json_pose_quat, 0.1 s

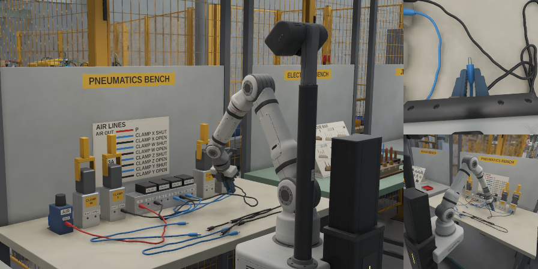R 562 -183 81, 7 -47 -88, -99 -16 1, 12. Base. Camera -955 1321 633, 74 -65 -15, -66 -75 0
{"arm": {"position": [0.562, -0.183, 0.081], "rotation": [0.163, 0.738, -0.628, 0.186], "gripper": 0.012}, "base": [0.000, 0.000, 0.000]}

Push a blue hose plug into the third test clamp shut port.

{"arm": {"position": [0.572, -0.186, 0.083], "rotation": [0.139, 0.790, -0.567, 0.188], "gripper": 0.000}}
